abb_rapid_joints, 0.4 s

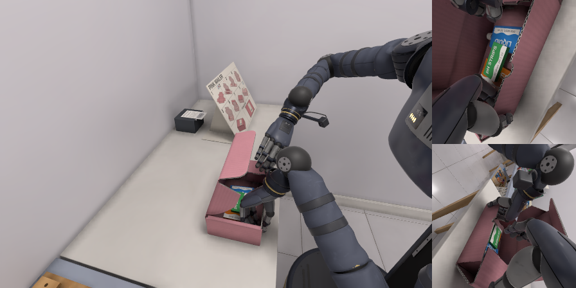R joints 58 60 -81 132 53 -37 -17, 415 -86 116, 43 11 -90, 3 99 14, 96, tips 15 -12 123, 21 106 124, 4 106 126, -12 106 122, -28 104 102. L joints 17 13 -41 118 1 -110 12, 411 102 30, -18 39 -90, -89 34 32, 0, tips 15 -38 124, 20 -53 124, 4 -49 122, -13 -53 122, -23 -59 110. Torso joints 684. Base. Camera 413 461 543, 25 -79 -56, -96 -28 -4
T_ROB_R: MoveAbsJ [58.2,59.5,-81.3,131.8,53.3,-37.0,-16.9], vmax, fine, tool0;
T_ROB_R: g_MoveTo 96.0;
T_ROB_R: Set_thumb [15.2,-12.0,123.1];
T_ROB_R: Set_index [21.0,105.8,123.9];
T_ROB_R: Set_middle [3.9,106.3,125.5];
T_ROB_R: Set_ring [-12.5,106.3,121.9];
T_ROB_R: Set_little [-27.6,103.9,102.4];
T_ROB_L: MoveAbsJ [17.4,12.5,-40.9,118.1,1.0,-109.6,11.8], vmax, fine, tool0;
T_ROB_L: g_MoveTo 0.0;
T_ROB_L: Set_thumb [15.3,-38.3,123.7];
T_ROB_L: Set_index [19.5,-53.4,124.0];
T_ROB_L: Set_middle [4.2,-48.8,121.6];
T_ROB_L: Set_ring [-12.8,-52.8,122.2];
T_ROB_L: Set_little [-23.2,-58.9,109.8];
Set_torso [684.2];
Set_base [0.0,0.0,0.0];

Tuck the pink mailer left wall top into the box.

T_ROB_R: MoveAbsJ [47.4,57.4,-73.7,131.5,36.5,-33.3,0.4], vmax, fine, tool0;
T_ROB_R: g_MoveTo 73.8;
T_ROB_R: Set_thumb [15.3,2.7,124.5];
T_ROB_R: Set_index [20.9,86.5,125.3];
T_ROB_R: Set_middle [3.9,90.6,125.4];
T_ROB_R: Set_ring [-12.4,91.5,121.9];
T_ROB_R: Set_little [-27.6,95.9,106.4];
T_ROB_L: MoveAbsJ [17.0,12.6,-40.4,117.9,1.5,-109.3,11.9], vmax, fine, tool0;
T_ROB_L: Set_thumb [18.2,-67.1,109.9];
T_ROB_L: Set_index [19.5,-32.3,113.0];
T_ROB_L: Set_middle [4.3,-48.0,121.2];
T_ROB_L: Set_ring [-12.8,-51.1,121.3];
T_ROB_L: Set_little [-47.2,-62.8,109.8];
